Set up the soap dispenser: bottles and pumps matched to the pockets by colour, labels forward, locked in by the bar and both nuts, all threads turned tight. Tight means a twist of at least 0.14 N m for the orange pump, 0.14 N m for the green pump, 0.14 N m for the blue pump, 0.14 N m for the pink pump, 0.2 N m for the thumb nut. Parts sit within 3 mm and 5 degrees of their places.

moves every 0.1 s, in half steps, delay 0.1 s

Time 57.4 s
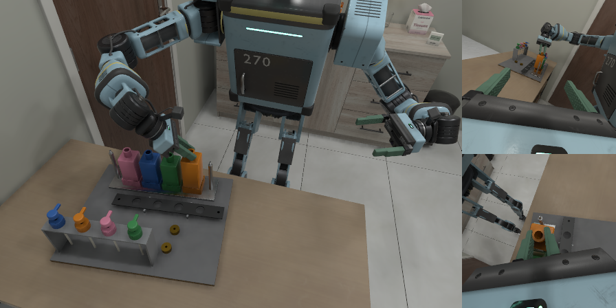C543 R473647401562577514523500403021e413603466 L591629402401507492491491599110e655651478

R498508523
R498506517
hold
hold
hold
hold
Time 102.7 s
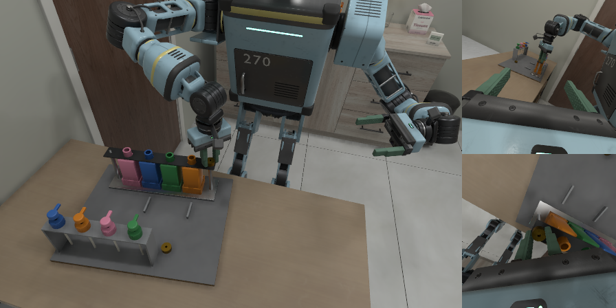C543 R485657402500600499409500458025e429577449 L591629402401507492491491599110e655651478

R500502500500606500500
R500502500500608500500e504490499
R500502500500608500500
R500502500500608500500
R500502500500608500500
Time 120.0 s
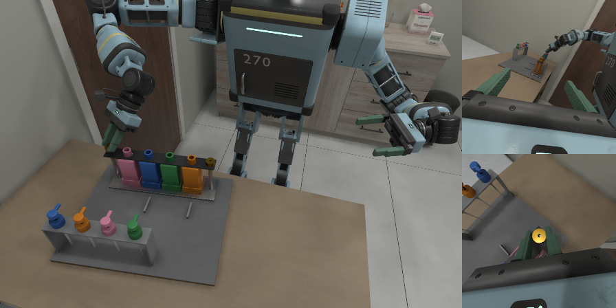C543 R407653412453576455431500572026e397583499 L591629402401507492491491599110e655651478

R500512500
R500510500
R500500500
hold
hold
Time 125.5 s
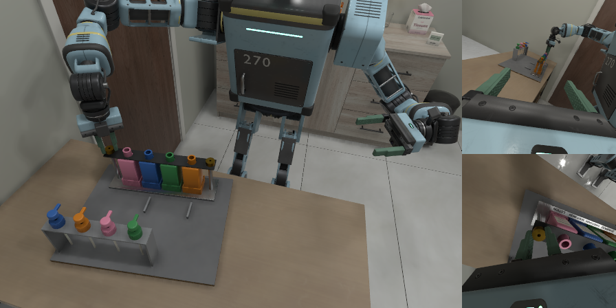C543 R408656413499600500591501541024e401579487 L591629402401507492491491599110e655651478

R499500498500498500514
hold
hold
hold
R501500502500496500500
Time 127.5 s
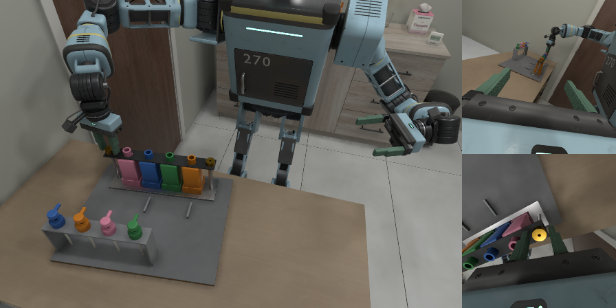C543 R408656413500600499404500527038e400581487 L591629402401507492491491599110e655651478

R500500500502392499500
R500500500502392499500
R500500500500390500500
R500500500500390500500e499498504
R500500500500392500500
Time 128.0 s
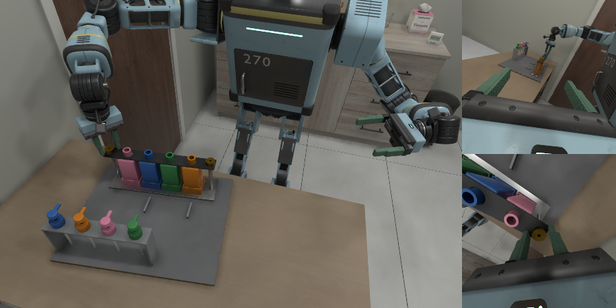C543 R408656413499600499427499432038e400583488 L591629402401507492491491599110e655651478

R500500500500392500500
R500500500500392500500
R500500500501392502500e500500500
R500500500501392502500
R500500500500394500500
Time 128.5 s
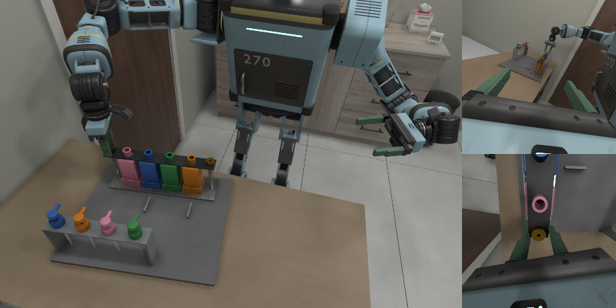C543 R408656413499600499521499402038e400583488 L591629402401507492491491599110e655651478

R500502500502392499500e500500500
R500500500502392499500
R500498500500394500500
R500500500501410502500
R500500500501430502500
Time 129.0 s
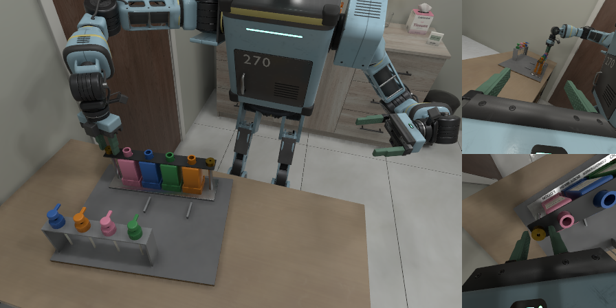C543 R408656413500600499594500466038e400584488 L591629402401507492491491599110e655651478

R500500500500460500500e501494498
hold
hold
R500502500500500500462
R500500500
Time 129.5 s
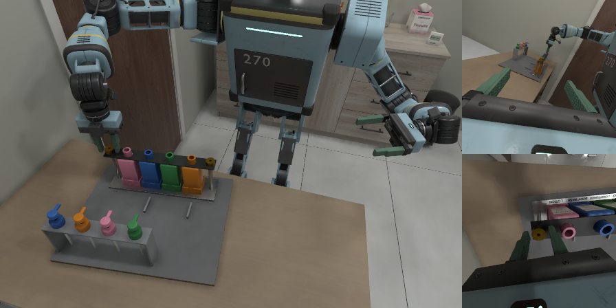C543 R408656413499600499600501499038e400583488 L591629402401507492491491599110e655651478

hold
hold
hold
hold
R500500500500528500500
R500500500500558500500
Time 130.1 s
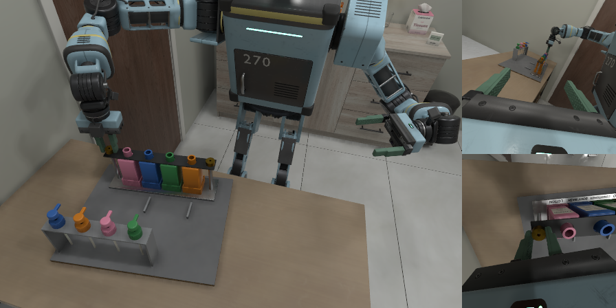C543 R408656413499600499600501496026e400583488 L591629402401507492491491599110e655651478

R500500500500584500500
R500500500500600500500
R500500500499608498500e501492502
R500500500499608498500
R502500499500608500500
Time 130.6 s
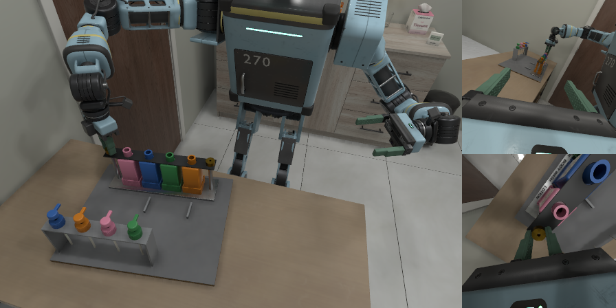C543 R408656413499600499562500421026e400583488 L591629402401507492491491599110e655651478

R502500499498608501500
R502500499498608501500
R502500499499608498500e501494502
R502500499498608499500
R502500499498608501500
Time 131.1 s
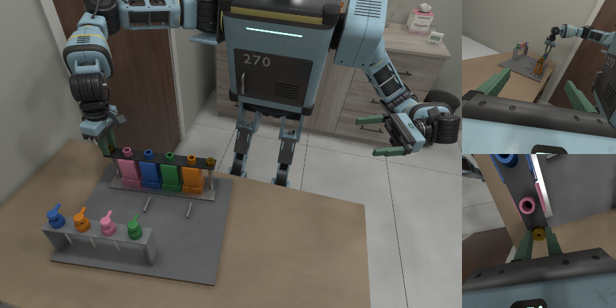C543 R408656413499600500464499407026e400583487 L591629402401507492491491599110e655651478

R501500498498608501500
R501500498498610501500e501494498
R501500498498608501500
R501500498498606501500
R499500498498608501500e500496500
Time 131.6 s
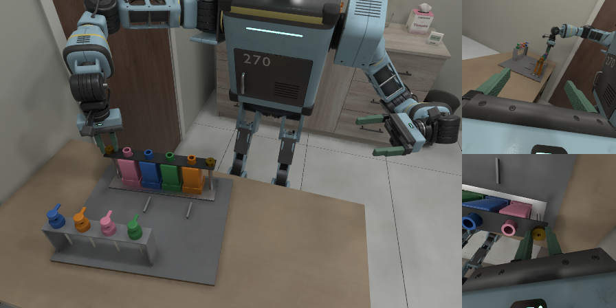C543 R408656413499600500402499482026e400582487 L591629402401507492491491599110e655651478

R499500498498610501500
R499500498498608501500
R499500498498608501500e501492502
R499500498498610501500
R499500498498608501500
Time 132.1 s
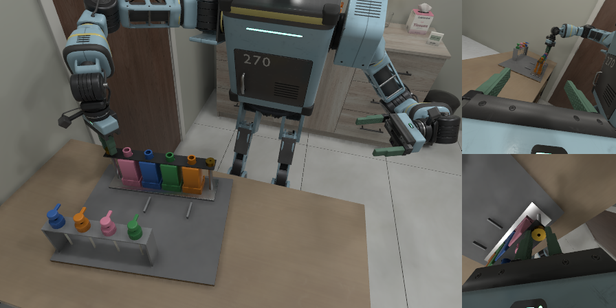C543 R408656413499600499434500575026e400581487 L591629402401507492491491599110e655651478

R499500498498608501500
R499500498500608500500e502492499
R499500498499608498500
R498500501498608499500
R498500501498608501500
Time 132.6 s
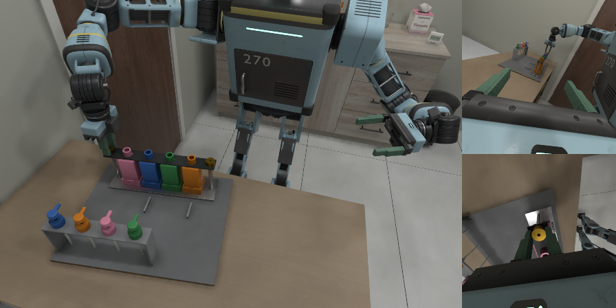C543 R408656413500600500530501595026e401580487 L591629402401507492491491599110e655651478

R498500501500604500500e501492498
R500500500500590500500
R500500500500570500500
R500500500500538500500
R500500500500512500500
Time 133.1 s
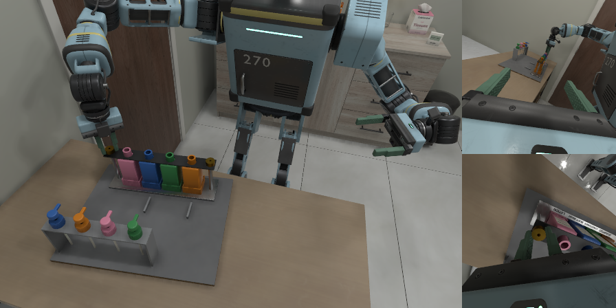C543 R408656413500600499590501544026e401579486 L591629402401507492491491599110e655651478

R500500500500502500500
hold
R500500500500500500512
hold
hold
hold
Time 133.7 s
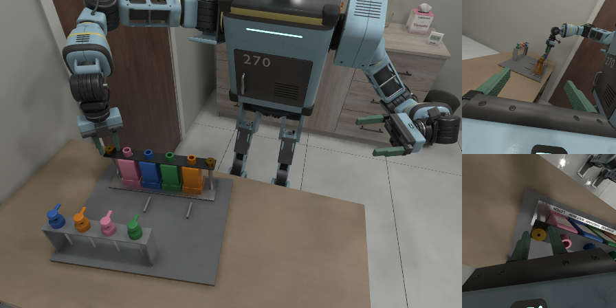C543 R408656413500600499591501542038e401579486 L591629402401507492491491599110e655651478

R500500500500496500500
R500500500500472500500
R498500501500444500500
R500500500500420500500
R500500500500402500500e500500500
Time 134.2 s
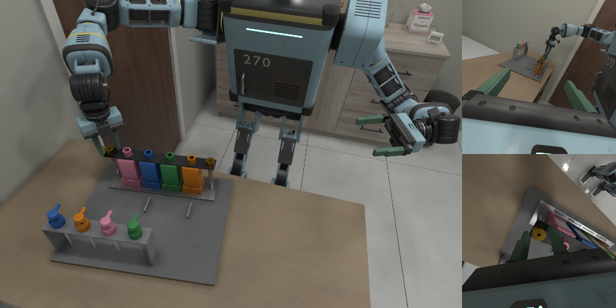C543 R408656413500600499580501561038e401579487 L591629402401507492491491599110e655651478

R501500502501394502500
R500500500501392502500
R500502500500392500500
R500500500500392500500e500500500
R500500500500392500500
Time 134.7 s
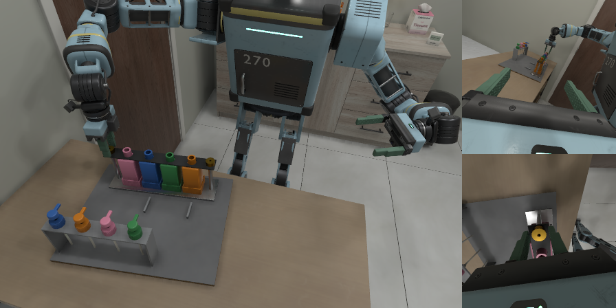C543 R408656413499600499494501600038e400581487 L591629402401507492491491599110e655651478

R500500500500392500500
R500502500501392502500
R500500500501392502500
R500498500502392499500e501496498
R500500500502392499500
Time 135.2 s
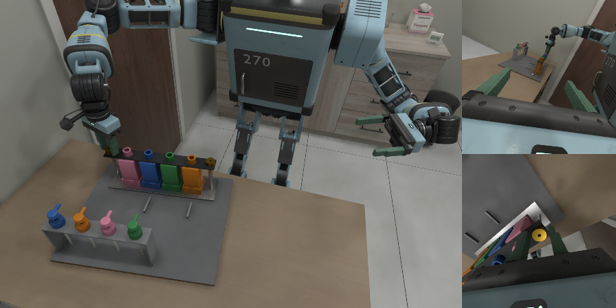C543 R408656413499600499412500547038e400582487 L591629402401507492491491599110e655651478

R499500498500392500500
R500500500500392500500
R500500500500392500500
R500500500500392500500e500498500
R500500500500392500500
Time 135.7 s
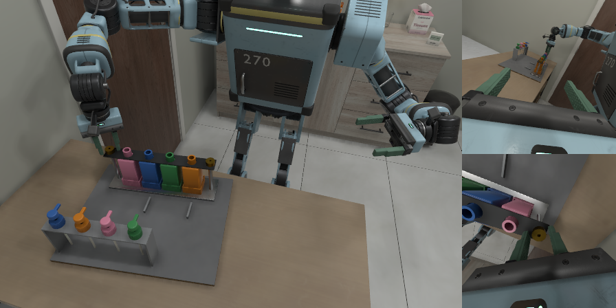C543 R408656413499600499414499449038e400583487 L591629402401507492491491599110e655651478

R500498500500392500500
R500500500501392502500
R500500500500392500500e500500500
R500502500502392499500
R500500500500392500500
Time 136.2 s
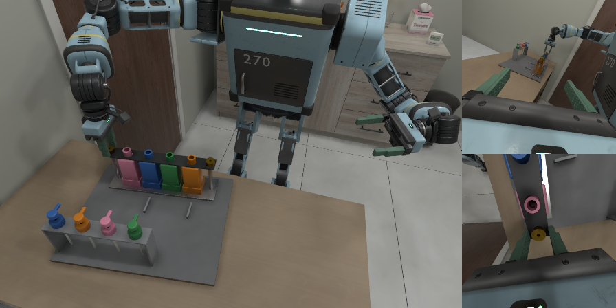C543 R408656413499600499500499400038e400583488 L591629402401507492491491599110e655651478

R500500500500392500500
R500500500501392502500e500498500
R500500500501392502500
R500500500500396500500
R500500500502410499500
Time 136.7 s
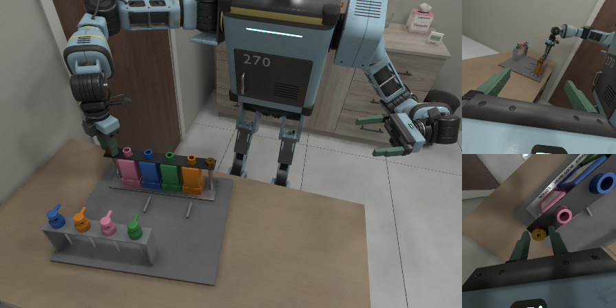C543 R408656413499600499585500447038e400583488 L591629402401507492491491599110e655651478

R500500500500432500500
R500500500500460500500e501492498
hold
hold
R500502500500500500462
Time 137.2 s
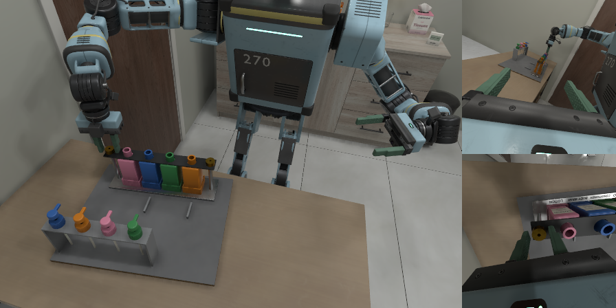C543 R408656413500600499600500498038e400583488 L591629402401507492491491599110e655651478

hold
hold
hold
hold
hold
R500500500500528500500
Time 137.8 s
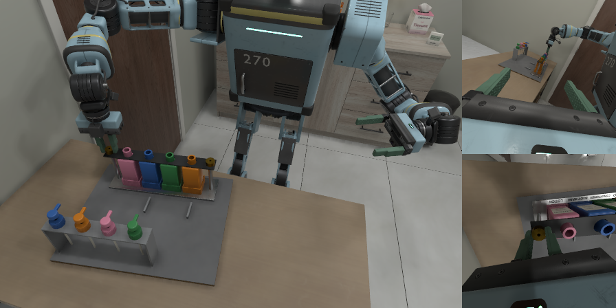C543 R408656413500600499600500498025e400583488 L591629402401507492491491599110e655651478

R500500500500558500500
R501500502500584500500
R501500502500600500500
R500500500500606500500
R500500500500608500500e501494498
